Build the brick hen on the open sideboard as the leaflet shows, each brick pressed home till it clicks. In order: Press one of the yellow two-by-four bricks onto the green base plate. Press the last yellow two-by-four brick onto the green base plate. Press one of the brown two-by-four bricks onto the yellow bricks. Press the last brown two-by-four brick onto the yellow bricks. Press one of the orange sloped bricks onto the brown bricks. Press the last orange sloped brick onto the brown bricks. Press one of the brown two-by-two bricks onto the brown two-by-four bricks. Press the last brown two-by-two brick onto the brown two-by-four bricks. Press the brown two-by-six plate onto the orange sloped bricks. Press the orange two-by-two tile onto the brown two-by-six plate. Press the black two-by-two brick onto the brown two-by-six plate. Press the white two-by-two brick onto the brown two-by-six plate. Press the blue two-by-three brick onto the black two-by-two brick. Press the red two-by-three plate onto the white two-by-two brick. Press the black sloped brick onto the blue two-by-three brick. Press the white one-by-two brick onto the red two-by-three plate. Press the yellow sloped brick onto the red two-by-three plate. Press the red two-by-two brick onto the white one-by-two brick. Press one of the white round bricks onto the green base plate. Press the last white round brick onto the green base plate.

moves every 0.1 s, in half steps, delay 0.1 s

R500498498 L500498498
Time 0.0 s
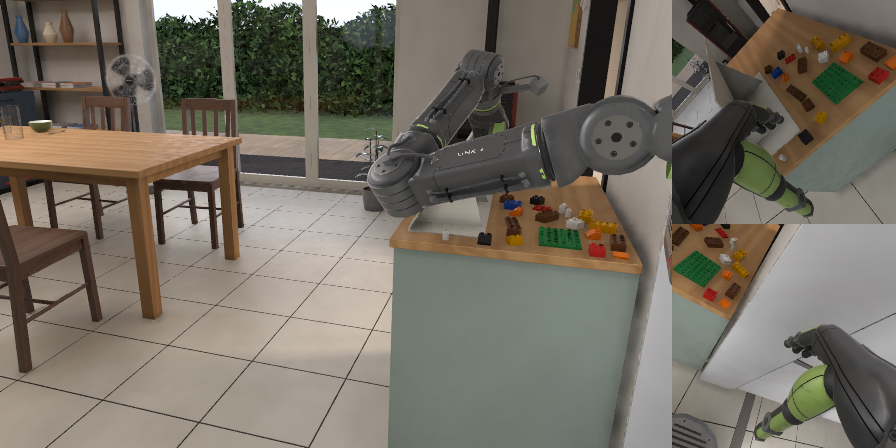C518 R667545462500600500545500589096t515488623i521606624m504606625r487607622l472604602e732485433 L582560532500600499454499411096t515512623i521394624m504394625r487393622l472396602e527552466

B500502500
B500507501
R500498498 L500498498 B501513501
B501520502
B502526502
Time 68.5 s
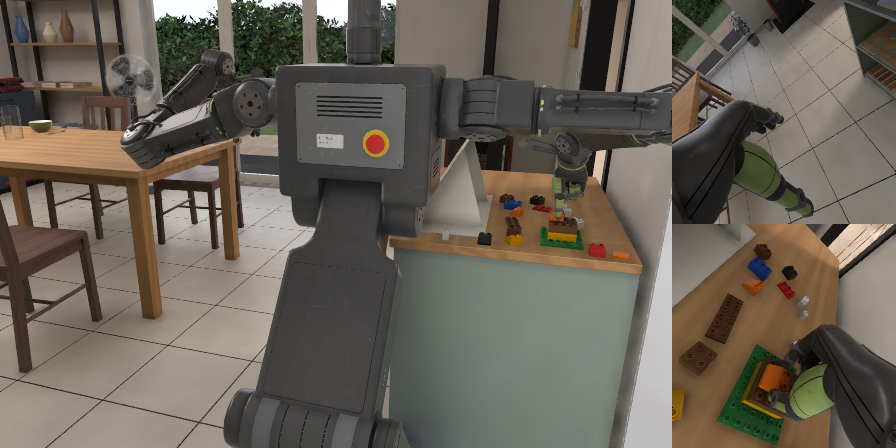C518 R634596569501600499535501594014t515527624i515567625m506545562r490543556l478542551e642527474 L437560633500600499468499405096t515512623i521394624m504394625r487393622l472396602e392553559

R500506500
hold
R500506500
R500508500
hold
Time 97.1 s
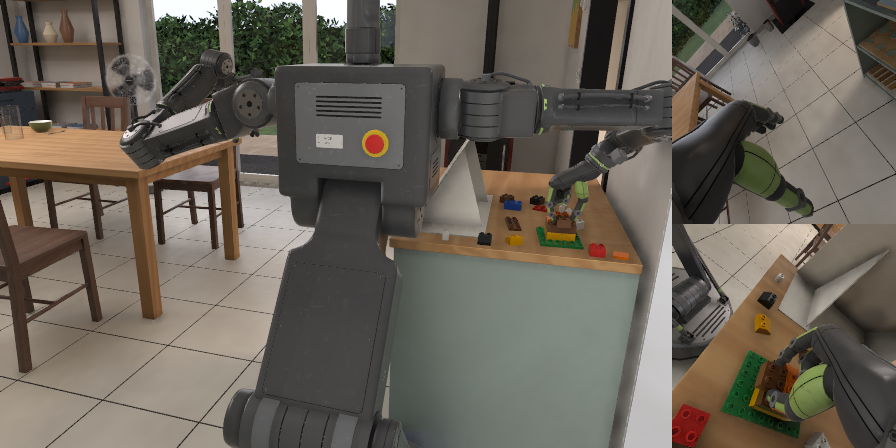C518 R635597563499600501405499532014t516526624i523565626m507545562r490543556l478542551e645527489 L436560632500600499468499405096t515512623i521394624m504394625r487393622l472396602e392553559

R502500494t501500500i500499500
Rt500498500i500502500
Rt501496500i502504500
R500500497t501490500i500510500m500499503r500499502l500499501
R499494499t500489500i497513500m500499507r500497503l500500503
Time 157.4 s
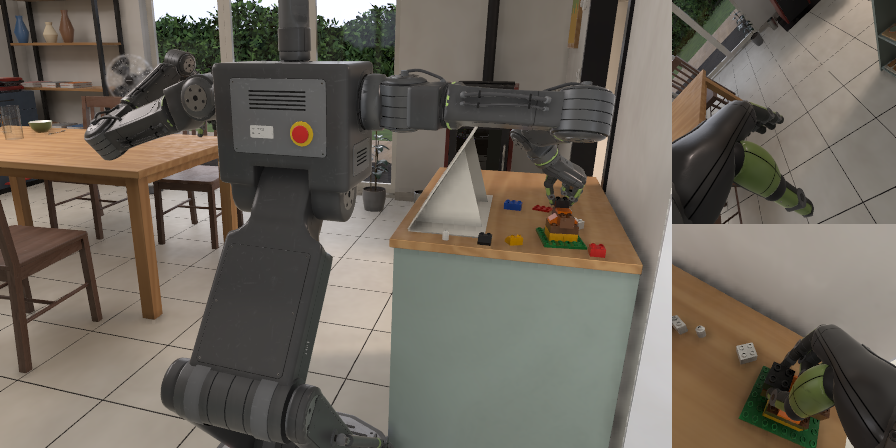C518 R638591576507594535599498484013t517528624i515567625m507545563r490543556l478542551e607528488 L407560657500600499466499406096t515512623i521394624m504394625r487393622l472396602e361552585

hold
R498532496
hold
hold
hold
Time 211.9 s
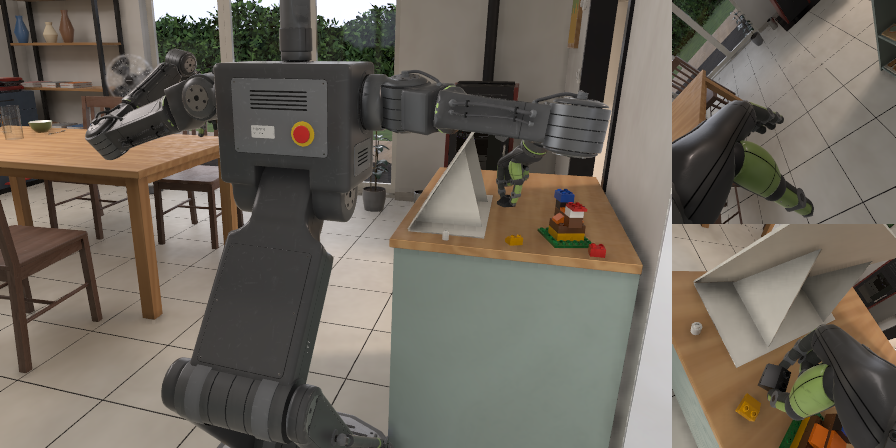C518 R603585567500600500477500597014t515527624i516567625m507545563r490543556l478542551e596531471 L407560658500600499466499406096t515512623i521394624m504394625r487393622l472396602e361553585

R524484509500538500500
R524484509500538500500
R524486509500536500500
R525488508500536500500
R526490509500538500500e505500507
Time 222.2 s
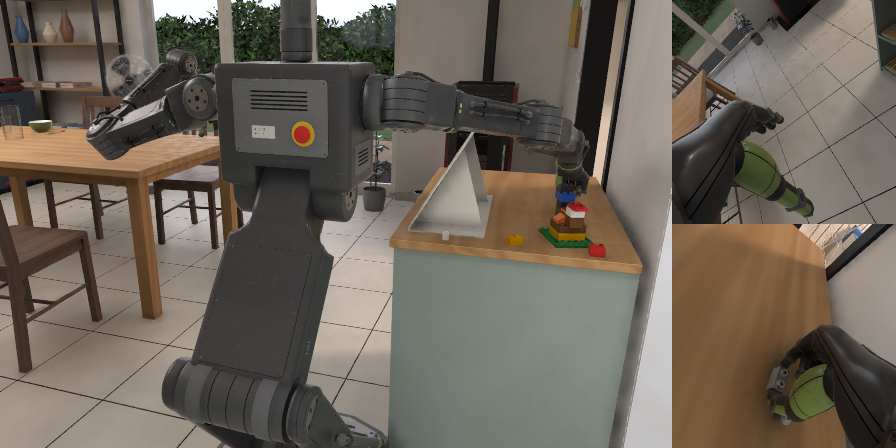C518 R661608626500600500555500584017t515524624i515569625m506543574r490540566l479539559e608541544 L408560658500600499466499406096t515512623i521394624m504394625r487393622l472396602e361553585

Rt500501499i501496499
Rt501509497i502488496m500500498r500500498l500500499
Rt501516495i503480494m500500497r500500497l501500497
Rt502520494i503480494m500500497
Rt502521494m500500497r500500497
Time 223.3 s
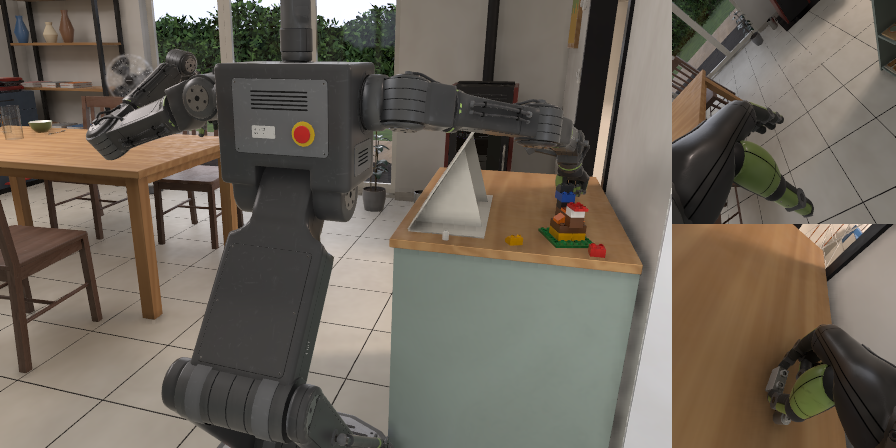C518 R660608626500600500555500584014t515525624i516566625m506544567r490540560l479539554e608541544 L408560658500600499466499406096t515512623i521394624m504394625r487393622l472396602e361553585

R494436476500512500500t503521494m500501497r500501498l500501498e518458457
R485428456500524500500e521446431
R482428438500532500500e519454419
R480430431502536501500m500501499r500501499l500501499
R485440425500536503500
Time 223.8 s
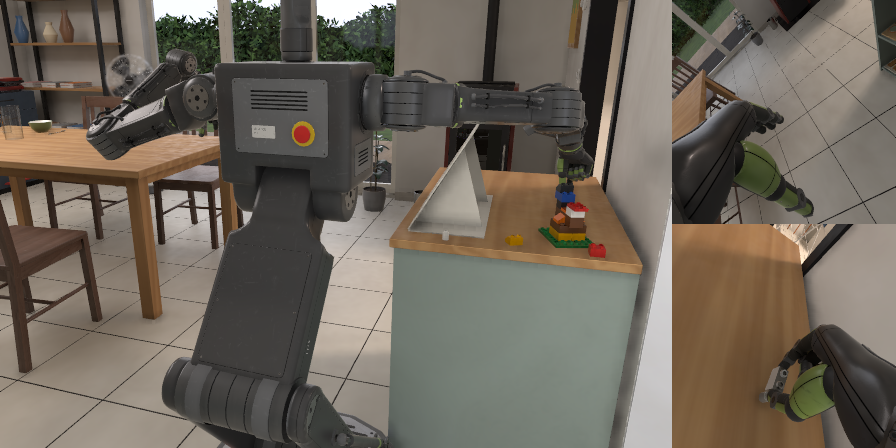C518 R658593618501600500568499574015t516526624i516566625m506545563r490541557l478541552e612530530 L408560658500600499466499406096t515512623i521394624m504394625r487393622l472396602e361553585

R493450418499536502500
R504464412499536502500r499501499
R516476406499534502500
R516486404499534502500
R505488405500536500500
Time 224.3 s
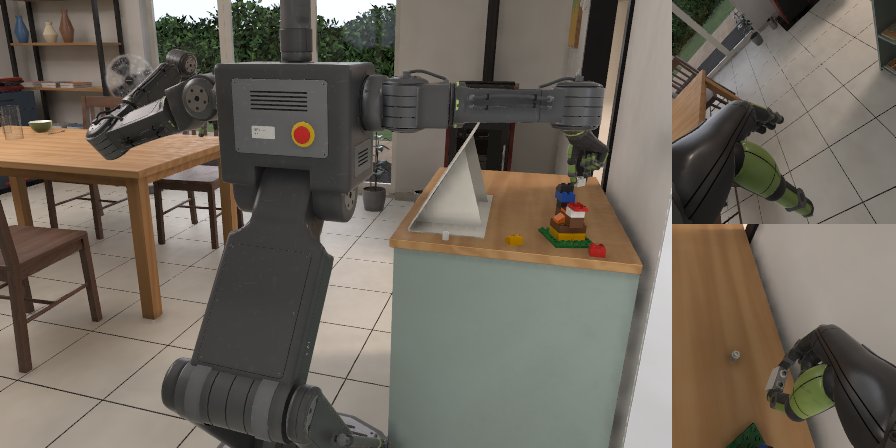C518 R658581595500600500588500547015t516526624i516566625m506545562r490542556l478542551e612527510 L408560658500600499466499406096t515512623i521394624m504394625r487393622l472396602e361553585

R482490409500536500500
R457490417499534502500
R440490428499534502500
R432492438499532502500
R438498450499528502500
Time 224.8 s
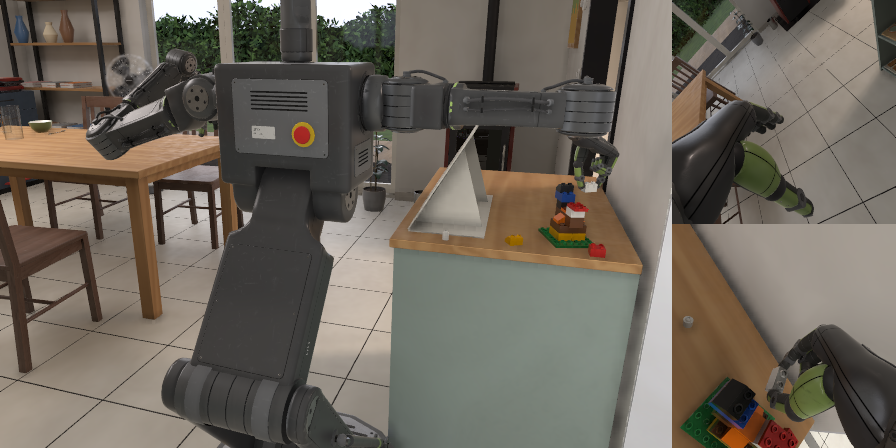C518 R651579572500600501599500516015t516526624i516566625m506545562r490542556l478542551e608527492 L408560658500600499466499406096t515512623i521394624m504394625r487393622l472396602e361553585

R453508463499524502500
R470512477499516502500
R486508491499508502500
hold
hold
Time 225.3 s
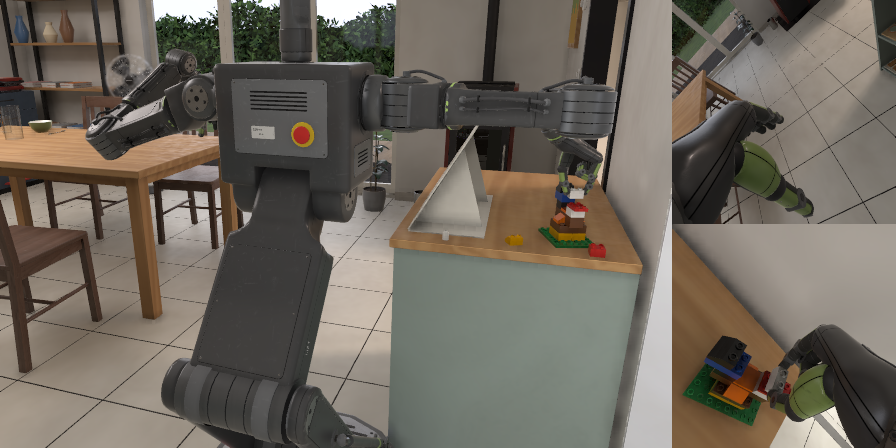C518 R641580562500600501600500497015t516526624i516566625m506545562r490542556l478542551e606526486 L407560658500600499466499406096t515512623i521394624m504394625r487393622l472396602e361553585

hold
hold
R502502501497500500500
R504508501496502499500
R504510501
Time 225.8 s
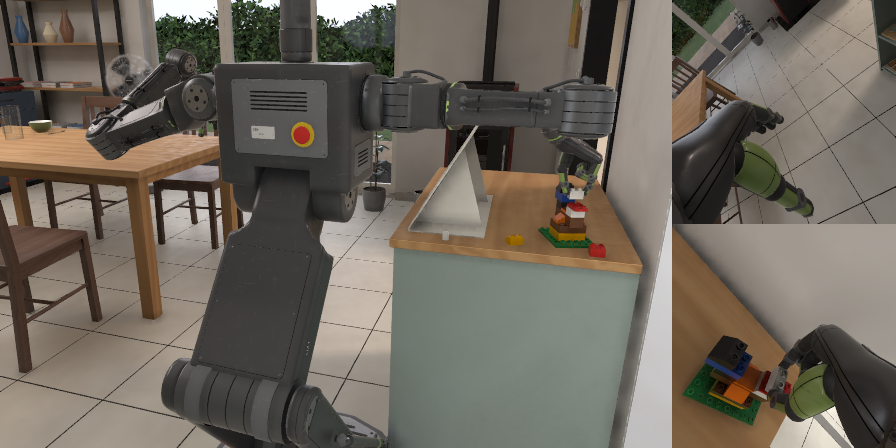C518 R641581563500600499600500497015t516526624i516566625m506545562r490542556l478542551e606526487 L407560658500600499466499406096t515512623i521394624m504394625r487393622l472396602e361553585

R502510501
hold
hold
hold
R498498499500498500500
R498500499
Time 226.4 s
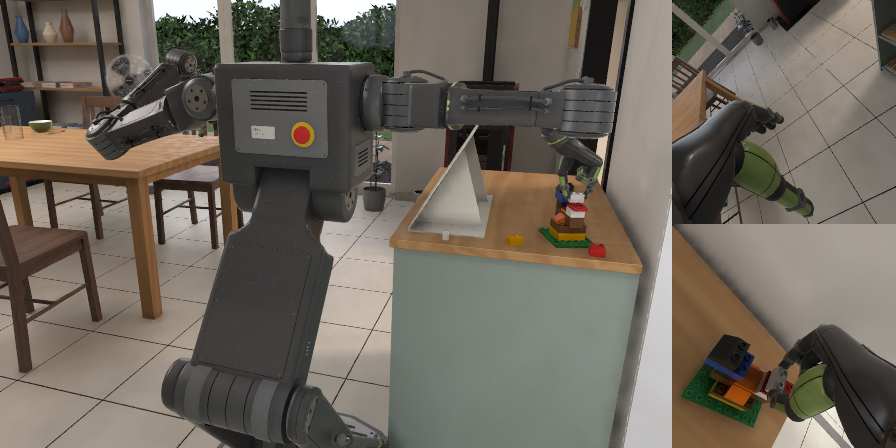C518 R641583563500600498600500496015t516526624i516566625m506545562r490542556l478542551e606527488 L408560658500600499466499406096t515512623i521394624m504394625r487393622l472396602e361553585

R500502500
R500504500
R500504500
R500504500
R500504500
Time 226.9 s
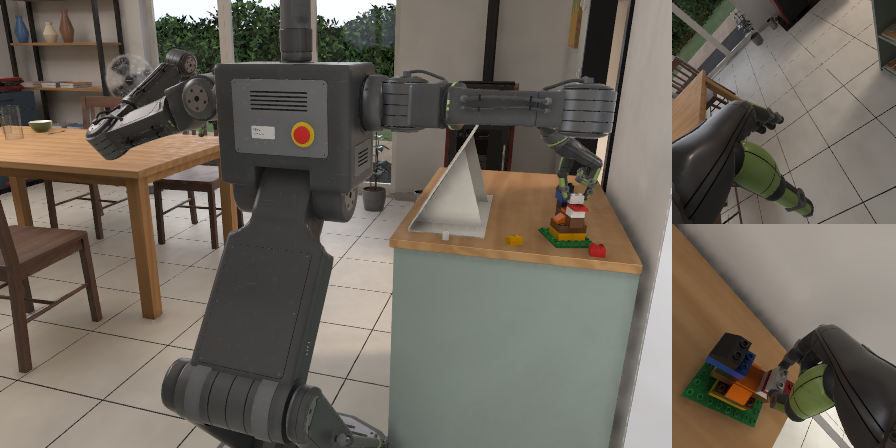C518 R641583563500600498600500497015t516526624i516566625m506545562r490542556l478542551e606527488 L408560658500600499466499406096t515512623i521394624m504394625r487393622l472396602e361553585

R500506500
hold
hold
Rt504521494i502481494r500501500
hold
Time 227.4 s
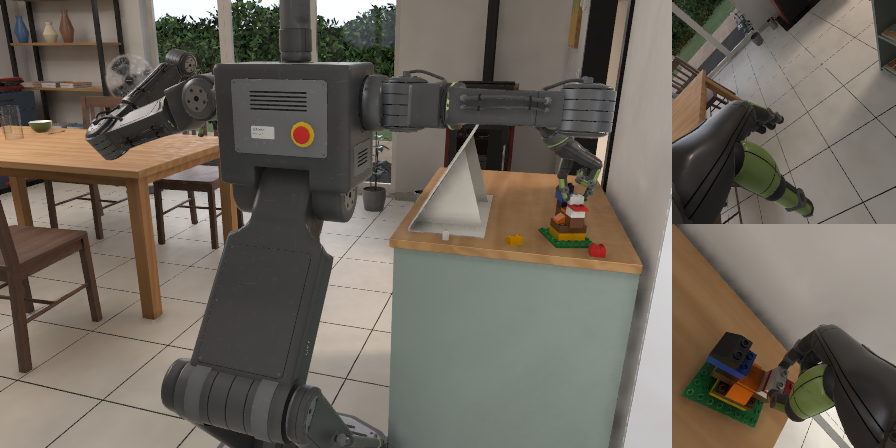C518 R641584563500600499600500497015t516526624i516566625m506545562r490542556l478542551e606527488 L407560658500600499466499406096t515512623i521394624m504394625r487393622l472396602e361553585

R498504499t504524492i503477492
R498508499t504528490i504474490
R498512499
R498514499i505473490
R498516499
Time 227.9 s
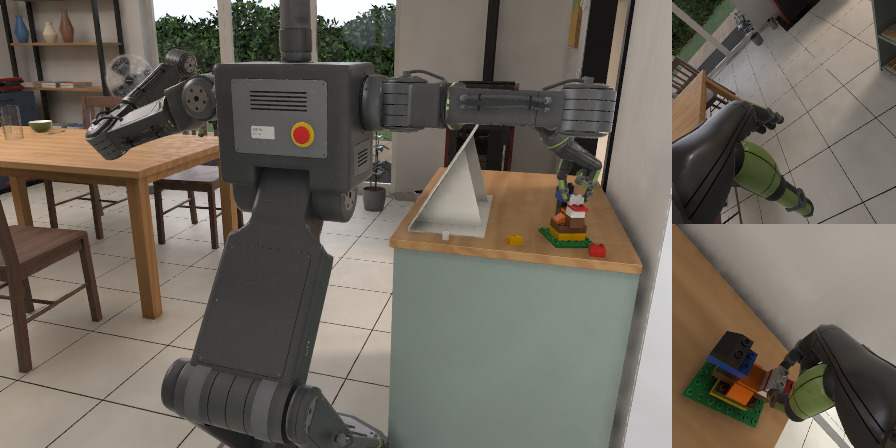C518 R641584563501600499600499497014t516526624i515566625m506545562r490543556l478542551e606526488 L407560658500600499466499406096t515512623i521394624m504394625r487393622l472396602e361553585

R498516499
R499518502i499472489
hold
R497520503i495471488
Rt505528490i490472487
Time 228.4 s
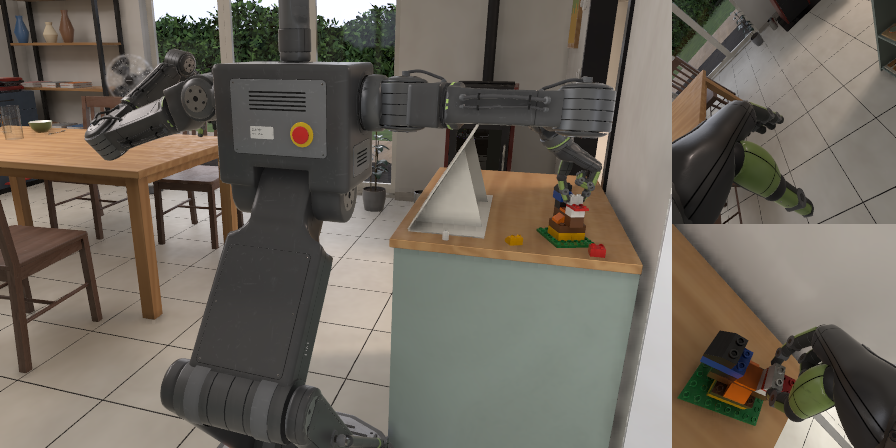C518 R641585562501600499600499496013t516527624i530564625m506545562r490543556l478542551e606527488 L407560657500600499466499406096t515512623i521394624m504394625r487393622l472396602e361553585

Rt509528490i490471487
Rt512527490i497472488
Rt514528490i501473489
hold
Ri505475491
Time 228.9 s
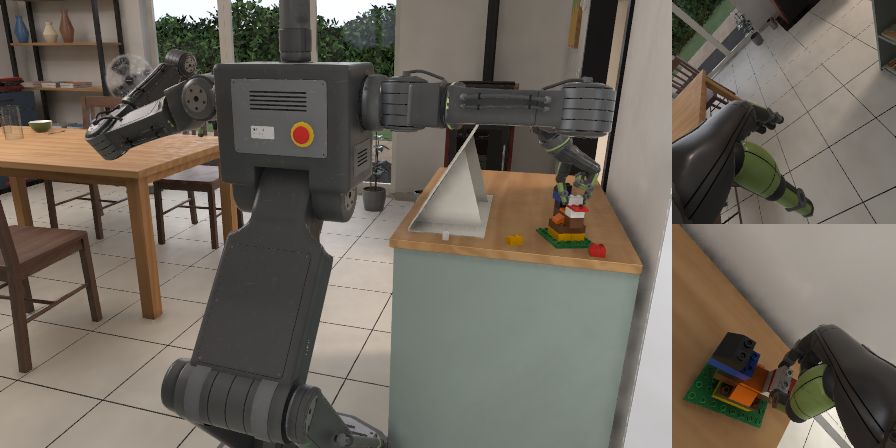C518 R641586563501600499600499497015t514526624i515566625m506545562r490543556l478542551e606526488 L407560658500600499466499406096t515512623i521394624m504394625r487393622l472396602e361553585

R502500501500500500500t507528490i504476491
Rt503514497i501488497
R503500500t498500500i499500500
R501498498t496497500i500502500
R501498498t496496500i500504500
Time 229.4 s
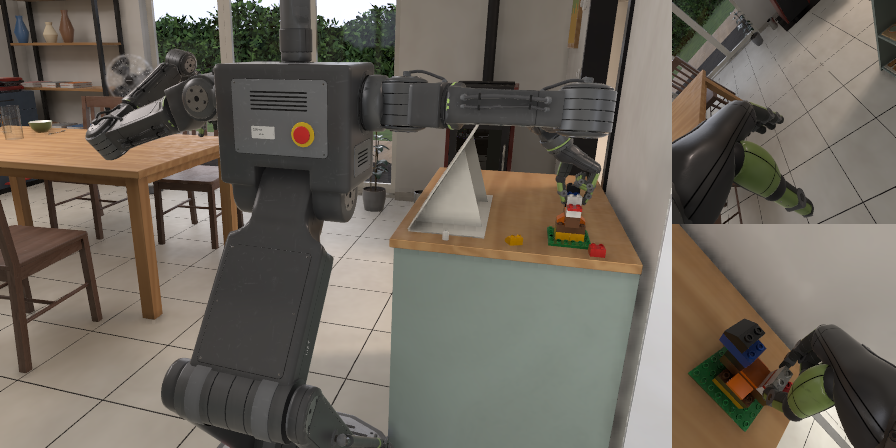C518 R641586563500600499600500497016t521525624i515566625m506545562r490543556l478542551e606526488 L407560658500600499466499406096t515512623i521394624m504394625r487393622l472396602e361553585

R500496500t496489500i499511500m500499503r500499502l500499502
R500494500t496489500i500512500m500498507r500497504l500499503
R500486500t497493500i500508500m500498508r500498506l501497504
R500476500t498499500m500499507r500499503l501499505
R497468500499492502500m500500505r500500502
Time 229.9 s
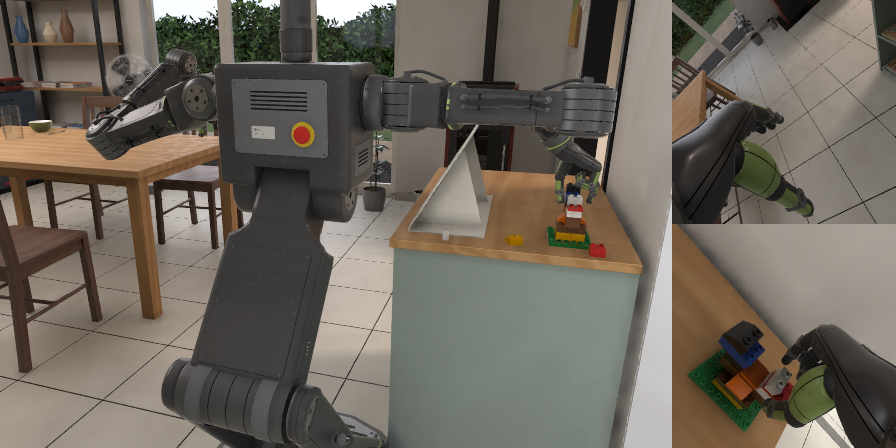C518 R641585563501600499600499497033t516513624i515579625m506543568r490540560l478540554e606526488 L408560658500600499466499406096t515512623i521394624m504394625r487393622l472396602e361553585

R493466499499482502500r500500502l500500503
R490468499500472500500t500501500m500501502
R487472500500464500500r500500502l500500502
R487474500500462500500m500500501r500500502
R487474500502462501500r500500502
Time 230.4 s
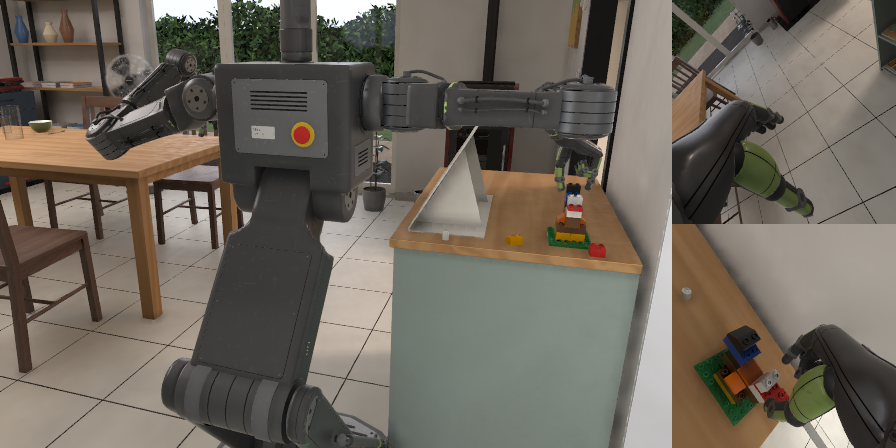C518 R639577563500600498599500517032t515515624i515579625m506544574r490540563l478539558e604526482 L408560658500600499466499406096t515512623i521394624m504394625r487393622l472396602e361553585

R487474500502462501500r500500502l501500501
R486476498502462501500
R486476498502462501500
R484476500502462501500e485506477
R484476500500462500500e486510480
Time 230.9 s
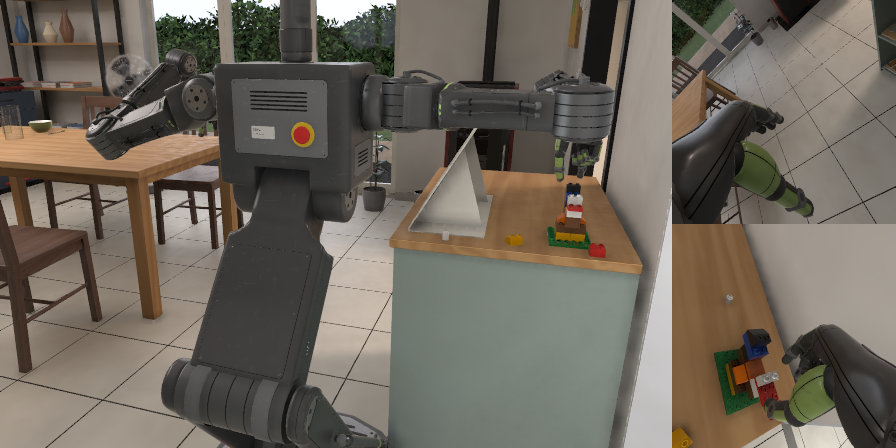C518 R636570562500600499586500551032t515515624i515579625m506543574r490540566l479539560e599525475 L407560658500600499466499406096t515512623i521394624m504394625r487393622l472396602e361553585

R483478499500462500500
R483480499502462501500
R480482499502462501500
R477484499500462500500
R477484499500462500500
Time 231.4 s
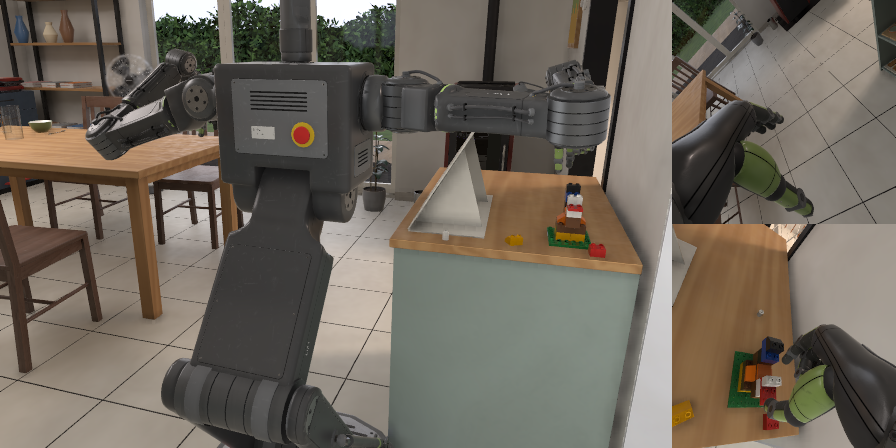C518 R631565562500600500563500578032t515515624i515579625m506543574r490540566l479539560e595527470 L407560658500600499466499406096t515512623i521394624m504394625r487393622l472396602e361553585

R477488499502462501500
R474494499500462503500
R473498498499462502500e497512497
R473500498500462500500
R476506498500460500500
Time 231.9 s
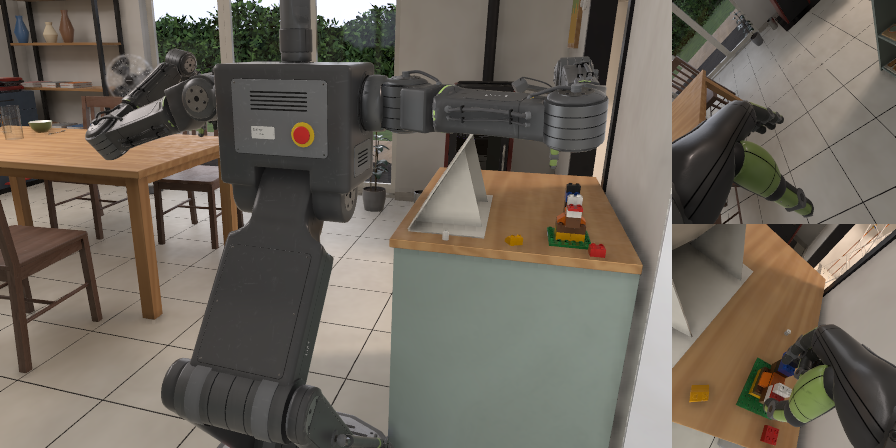C518 R624562561500600500531500595032t515515624i515579625m506543574r490540566l479539560e594528468 L407560658500600499466499406096t515512623i521394624m504394625r487393622l472396602e361553585

R476512498500460500500
R477514499502462501500
R480516499502462501500
R484520500500462500500
R487522500499462502500
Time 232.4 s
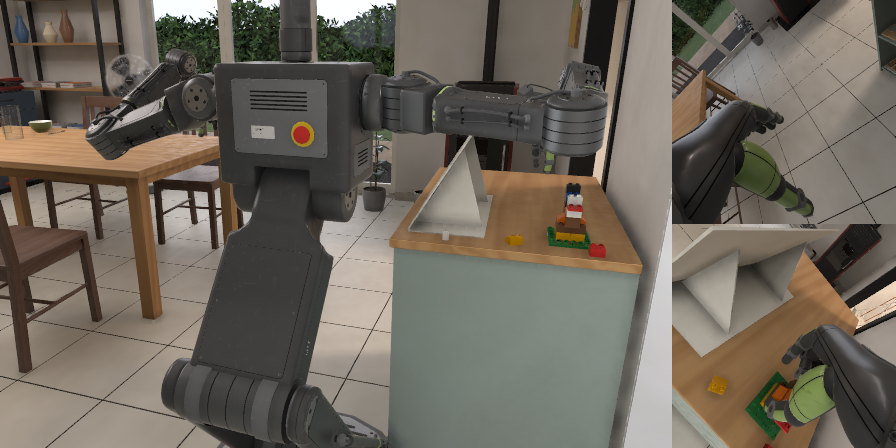C518 R617565561500600500495500600032t515515624i515579625m506543574r490540566l479539560e594529468 L407560657500600499466499406096t515512623i521394624m504394625r487393622l472396602e361553585

R487522500499462502500
R490522499500462500500
R490524499500462500500
R490524499500462500500
R492524501500462500500e514504520
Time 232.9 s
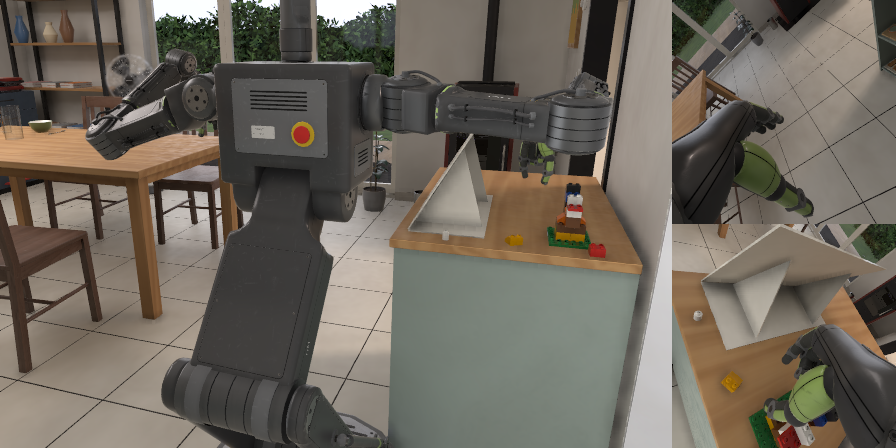C518 R614572560500600500460500592032t515515624i515579625m506543574r490540566l479539560e597529472 L407560658500600499466499406096t515512623i521394624m504394625r487393622l472396602e361553585

R493524499502462501500e516504524
R493526499500462500500e515504523
R492526501500462500500
R492524501500462500500
R491524498500462500500
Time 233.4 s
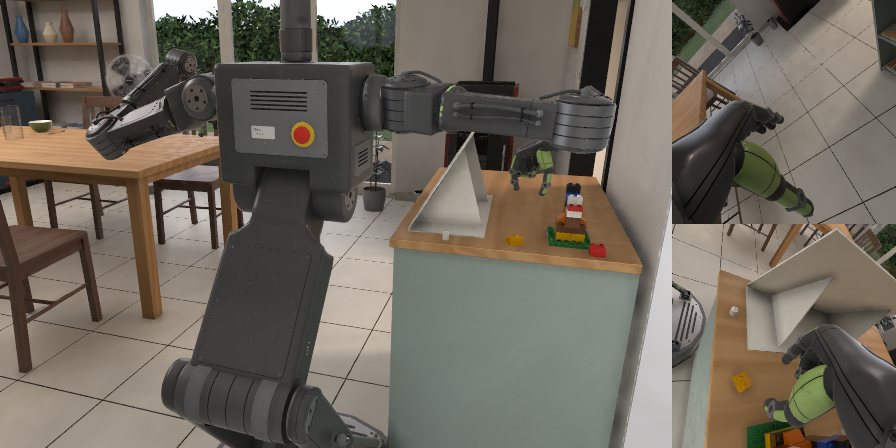C518 R612579560500600500430500571032t515515624i515579625m506543574r490540566l479539560e601530478 L408560658500600499466499406096t515512623i521394624m504394625r487393622l472396602e361553585

R491524498500462500500
R490524499500462500500
R492524501500462500500
R493526499500462500500
R493524499500462500500
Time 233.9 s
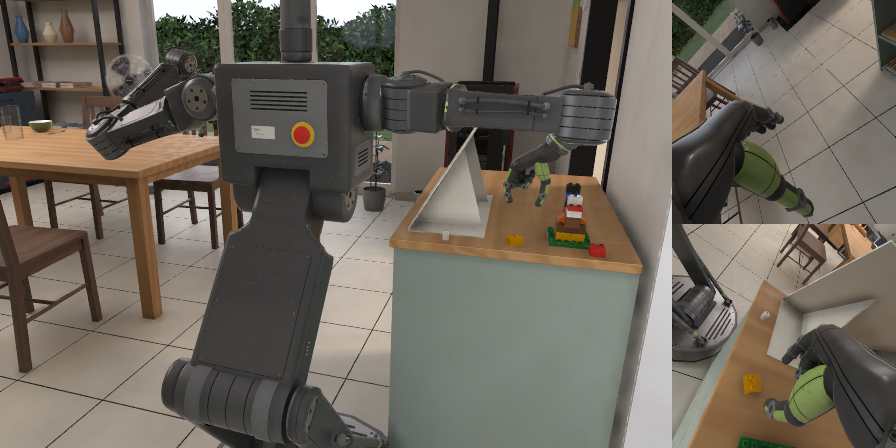C518 R610586560500600500409500541032t515515624i515579625m506543574r490540566l479539560e605529486 L408560658500600499466499406096t515512623i521394624m504394625r487393622l472396602e361553585

R491524498500462500500
R491524498500462500500
R492524501500464500500
R494524500500464500500
R496524499500462500500
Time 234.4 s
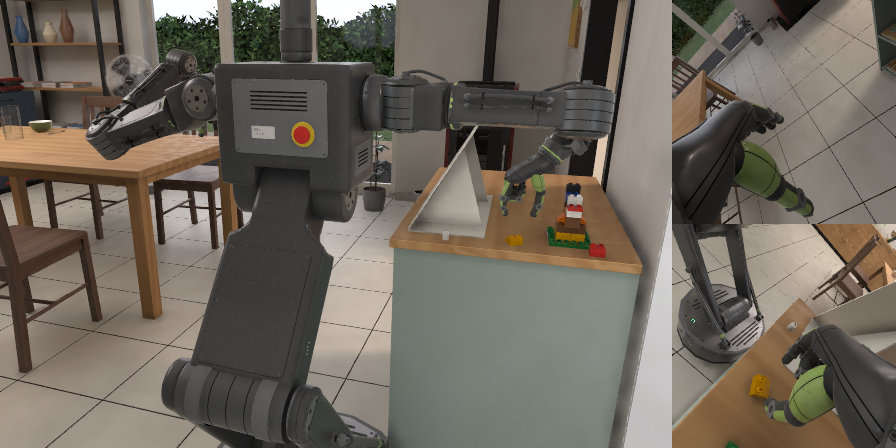C518 R607593560499600500400499507032t515515624i515579625m506543574r490540566l479539560e609528495 L408560658500600499466499406096t515512623i521394624m504394625r487393622l472396602e361553585

R496518499500472500500
R497508500500488500500
hold
hold
R502522501
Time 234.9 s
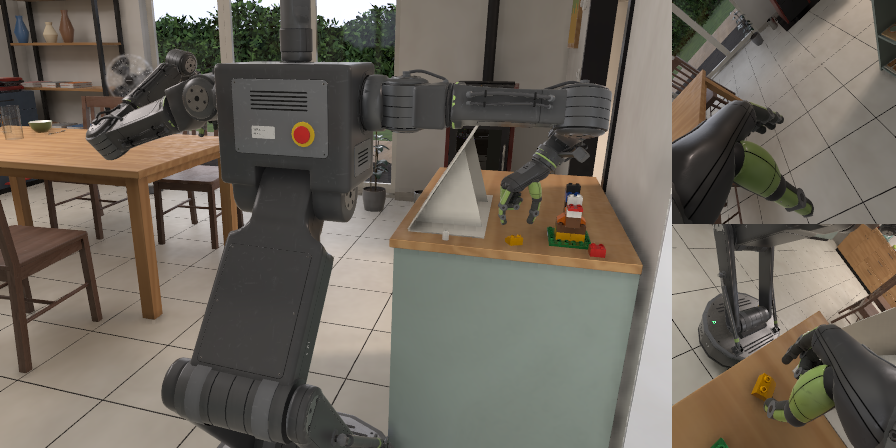C518 R607598560499600500401499487032t515515624i515579625m506543574r490540566l479539560e610528500 L408560658500600499466499406096t515512623i521394624m504394625r487393622l472396602e361553585

R502546504501498498500
R502550504
R500538500
R501520498
hold
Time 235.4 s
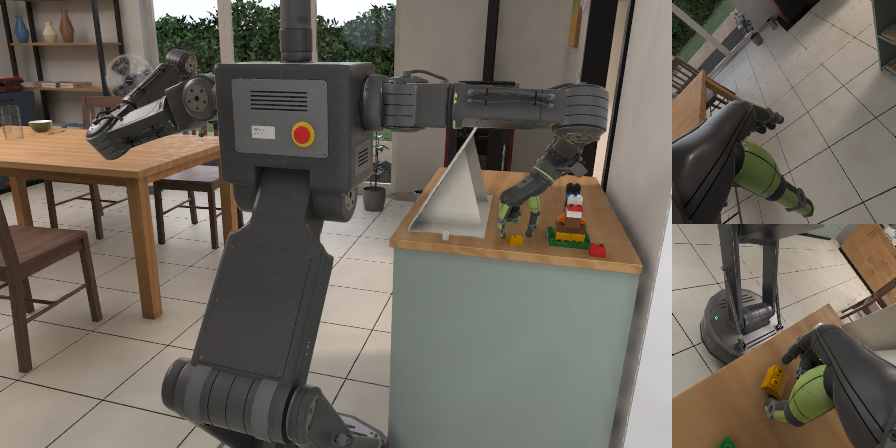C518 R607607560500600500401500486032t515515624i515579625m506543574r490540566l479539560e611529503 L408560658500600499466499406096t515512623i521394624m504394625r487393622l472396602e361553585

hold
hold
R496498502t500512500i500488500
R496500502
Rt500511500i500488500
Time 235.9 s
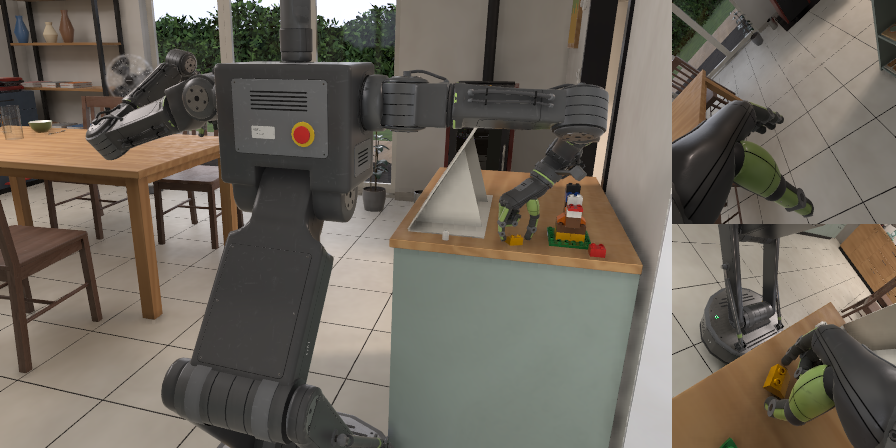C518 R607608560500600500401500486024t515520624i515574626m506543574r490540566l479539560e611529504 L408560658500600499466499406096t515512623i521394624m504394625r487393622l472396602e361553585

Rt500510500
Rt500501499
Rt501509497i502488497m500500498r500500498l500500498
Rt502516495i504480494m500500497r500500497
Rt502520494i504479493m500500497l501500497
